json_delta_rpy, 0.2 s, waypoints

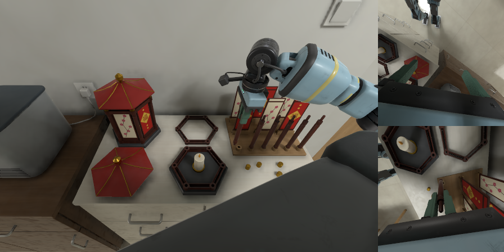R 418 -358 195, 1 0 -100, 92 -38 1, 15. L 269 226 372, 0 0 -100, 0 100 0, 110. Base. Head -23 46. Camera 108 -32 578, 64 -27 -72, -39 -92 0

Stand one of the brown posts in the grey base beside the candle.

{"right": {"position": {"x": 10.2, "y": 48.0, "z": 3.8}, "rotation": {"roll": -0.1, "pitch": 0.1, "yaw": 0.0}, "grip": 0.06}, "left": {"position": {"x": 0.5, "y": 0.5, "z": 0.0}}, "head": {"pan": 0.1, "tilt": 0.0}}
